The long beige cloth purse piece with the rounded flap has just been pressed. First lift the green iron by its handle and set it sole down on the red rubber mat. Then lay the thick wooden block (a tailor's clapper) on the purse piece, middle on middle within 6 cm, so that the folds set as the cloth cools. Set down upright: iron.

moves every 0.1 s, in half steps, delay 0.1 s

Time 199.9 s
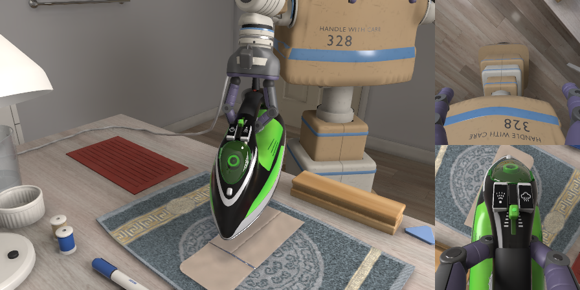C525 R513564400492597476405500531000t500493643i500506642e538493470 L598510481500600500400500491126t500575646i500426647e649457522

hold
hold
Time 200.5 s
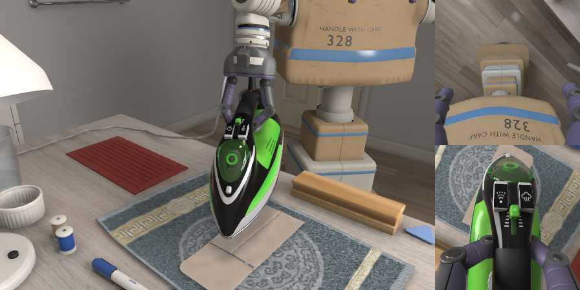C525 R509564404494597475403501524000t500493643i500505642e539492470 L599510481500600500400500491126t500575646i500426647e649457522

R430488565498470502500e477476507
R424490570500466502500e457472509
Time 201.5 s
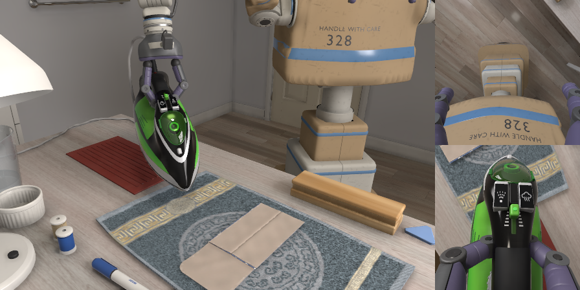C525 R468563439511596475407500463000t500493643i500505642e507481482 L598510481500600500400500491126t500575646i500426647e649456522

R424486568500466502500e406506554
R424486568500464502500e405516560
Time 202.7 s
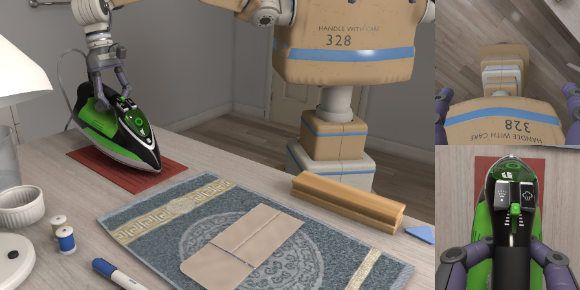C525 R437576464521596482433501425000t500494643i500505643e472499506 L598510481500600500400500491126t500575646i500426647e649456522

R494522515e490526503
R494522513
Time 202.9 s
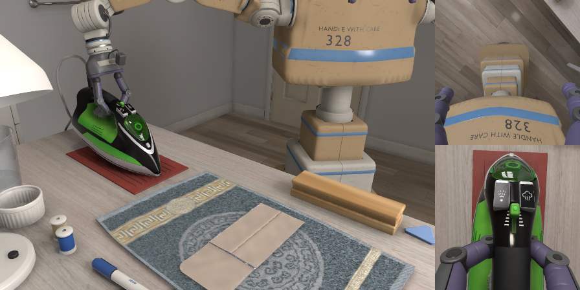C525 R436580466521596482433501426000t500494643i500505643e472502507 L598510482500600500400500491126t500575646i500426647e649456522

R495522511
R497520510
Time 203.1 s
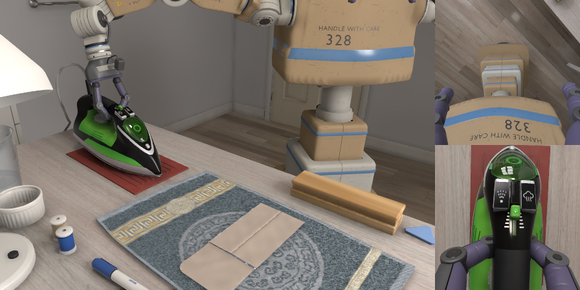C525 R435583467521596482433501425000t500494643i500505643e470504508 L598510482500600500400500491126t500575646i500426647e649456522

R499520510t500517490i500476486
R501510506t500506497i500491496
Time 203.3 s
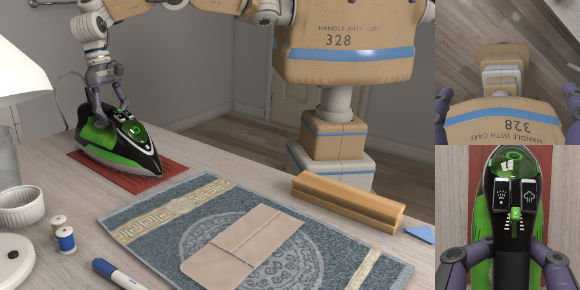C525 R434586467521596482433501425000t500494643i500505643e470506508 L598510481500600500400500491126t500575646i500426647e649456522

Rt500499500i500501500
Rt500497500i500503500
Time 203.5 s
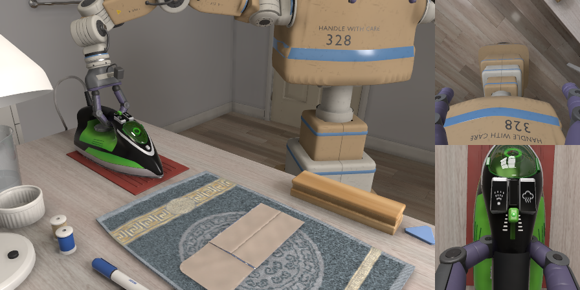C525 R434587467521596482434500425000t500492643i500506643e470507508 L599510482500600500400500491126t500575646i500426647e649456522

Rt500496500i500505500
Rt500481501i500520502
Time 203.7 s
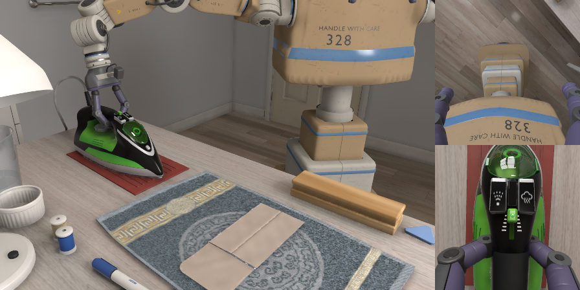C525 R434586467521596482434500425003t500489644i500508643e470507508 L599510481500600500400500491126t500575646i500426647e649456522

Rt500474502i500527503
Rt500480502i500520503
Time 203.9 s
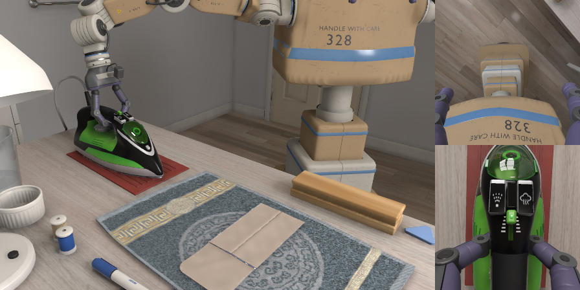C525 R434586467521596482433500425032t500474645i500522645e470507508 L599510481500600500400500491126t500575646i500426647e649457522

Rt500493501
hold
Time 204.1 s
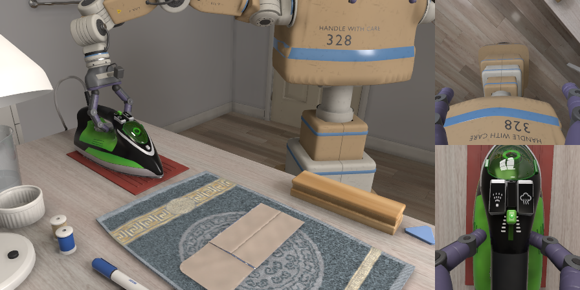C525 R434586467521596482433500425050t500465646i500532646e470507508 L599510481500600500400500491126t500575646i500426647e649457522

hold
Rt500501500
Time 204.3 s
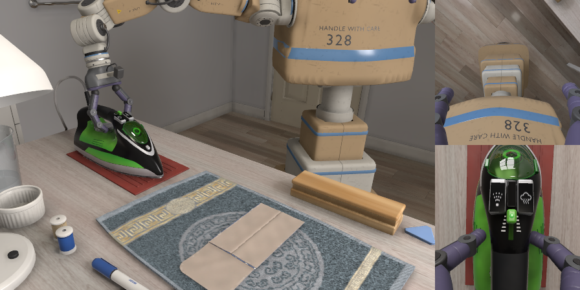C525 R434586467521596482433500425049t500466646i500532647e470507508 L599510481500600500400500491126t500575646i500426647e649457522

hold
hold
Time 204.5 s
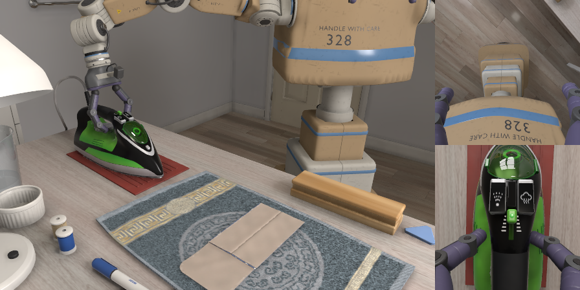C525 R434586467521596482433500425049t500467646i500532647e470507508 L599510481500600500400500491126t500575646i500426647e649457522

hold
hold
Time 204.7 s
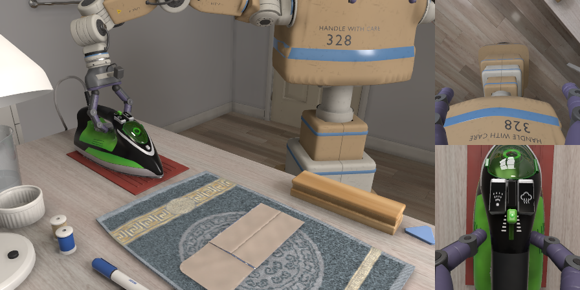C525 R434586467521596482433500425049t500467646i500532647e470507508 L599510481500600500400500491126t500575646i500426647e649457522

R506496503
R508496503
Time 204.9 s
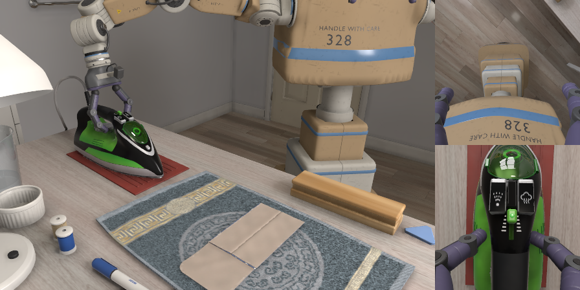C525 R434586467521596482433500425049t500467646i500532647e470507508 L598510481500600500400500491126t500575646i500426647e649457522

hold
hold
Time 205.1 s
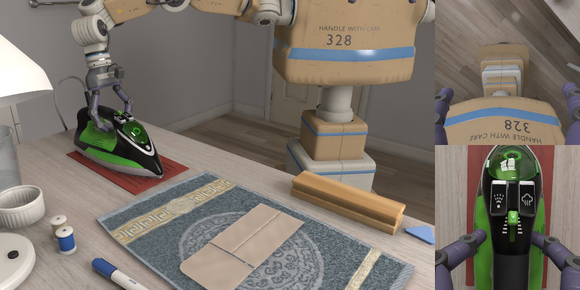C525 R435586467521596482433500425049t500467646i500532647e470507508 L599510481500600500400500491126t500575646i500426647e649457522

hold
hold
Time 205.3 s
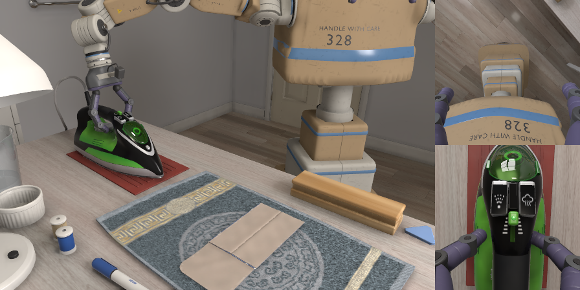C525 R435586467521596482433500425049t500467646i500532647e470507508 L598510481500600500400500491126t500575646i500426647e649457522

hold
hold
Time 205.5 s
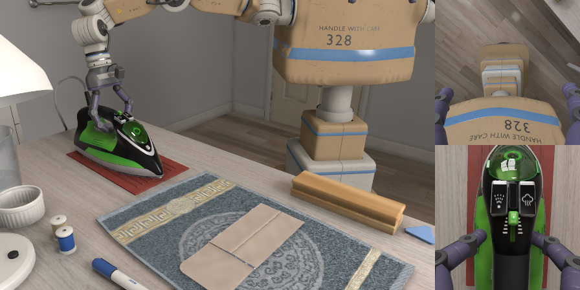C525 R434586467521596482433500425049t500467646i500532647e470507508 L598510481500600500400500491126t500575646i500426647e649457522

hold
hold
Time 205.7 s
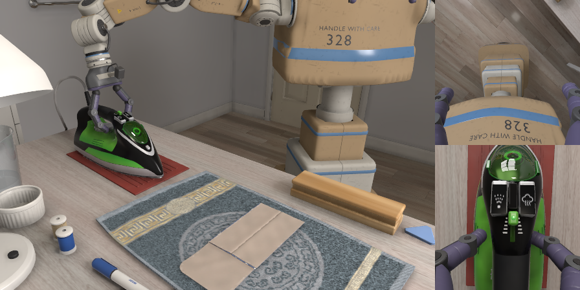C525 R434586467521596482433500425049t500467646i500532647e470507508 L598510481500600500400500491126t500575646i500426647e649457522

hold
hold
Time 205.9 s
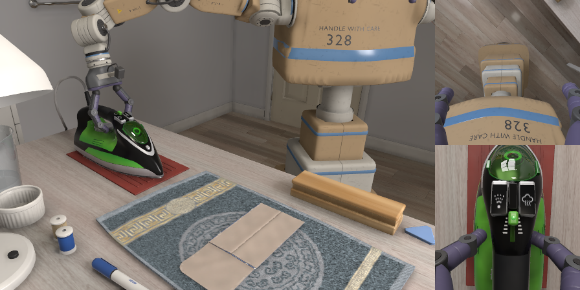C525 R434586467521596482433500425049t500467646i500532647e470507508 L598510481500600500400500491126t500575646i500426647e649457522

hold
hold
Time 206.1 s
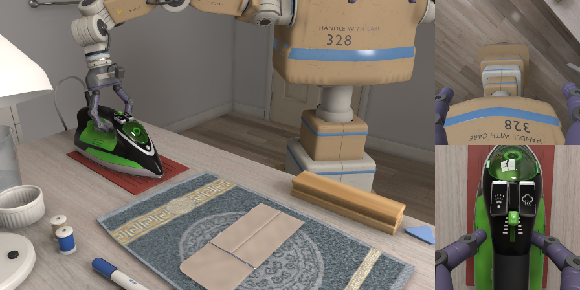C525 R434586467521596482433500425049t500467646i500532647e470507508 L598510481500600500400500491126t500575646i500426647e649457522

hold
hold
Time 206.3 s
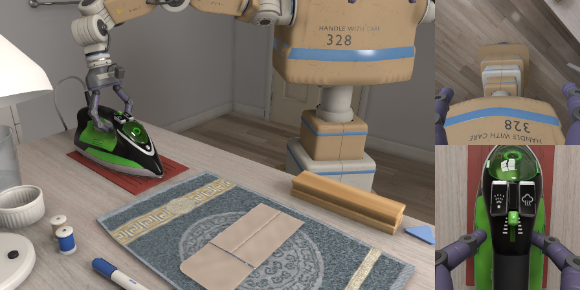C525 R434586467521596482433500425049t500467646i500532647e470507508 L598510481500600500400500491126t500575646i500426647e649457522

R504470503t500495500i500506500
R504440503t500497500i500504500
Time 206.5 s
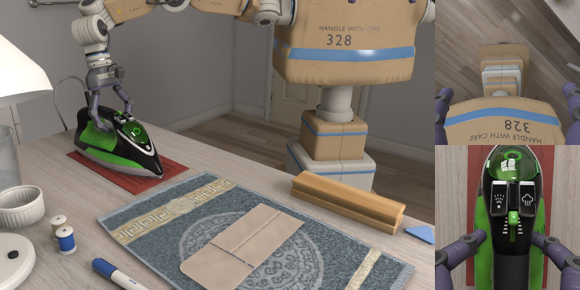C525 R434584467521596482433500426051t500466646i500533647e470506508 L598510481500600500400500491126t500575646i500426647e649457522

R510416503
R522408497t500495500i500505500
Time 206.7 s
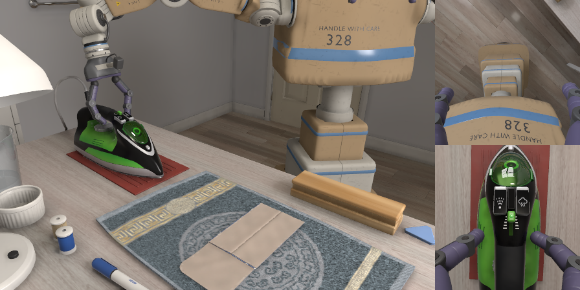C525 R435576467521596482433500426055t500464646i500536647e471501509 L598510481500600500400500491126t500575646i500426647e649457522

R562442480498498498500t500484500i500516500e542432464
R600484463498498496500e577424426
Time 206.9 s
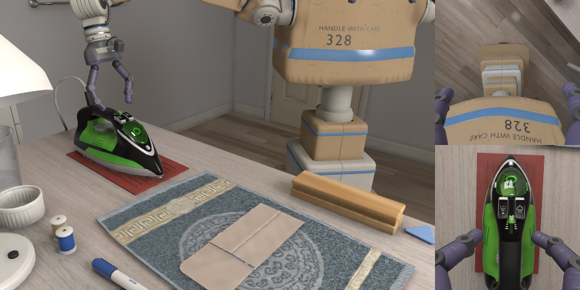C525 R440569465521596481434500425067t500458646i500541647e475493506 L598510482500600500400500491126t500575646i500426647e649457522

R620504457497500494500e592440416
R624510456497498494500e589462426
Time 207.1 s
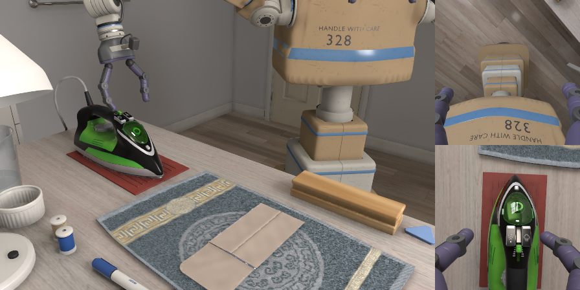C525 R452570459522595480434500425085t500449646i500550647e485486496 L599510481500600500400500491126t500575646i500426647e649457522

R622510456495498495500
R620510457495498495500
